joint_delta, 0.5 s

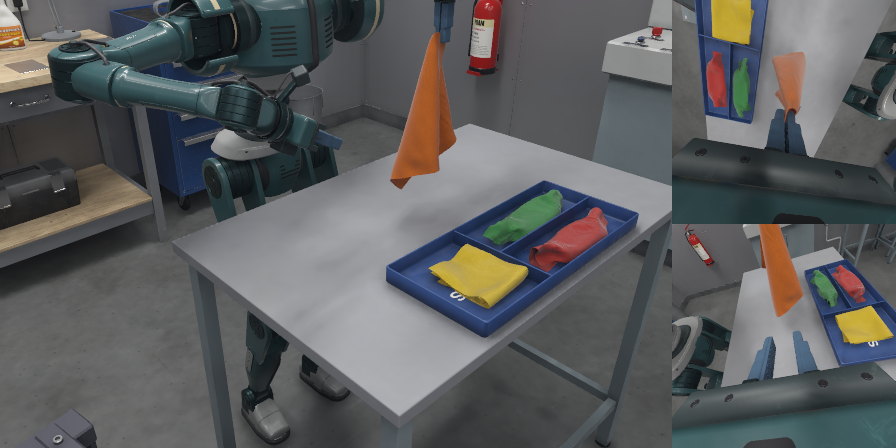R joints 89 73 -95 103 -32 62 -78, 426 -204 256, -1 87 -49, 100 0 -2, 26. L joints 143 19 -125 89 -41 82 -39, 440 86 394, 2 -1 -100, -100 0 -2, 2. Torso joints 467. Base. Camera 1197 -885 665, -65 58 -49, 68 74 -2

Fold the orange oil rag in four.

L500500500500500500500498 B500500500
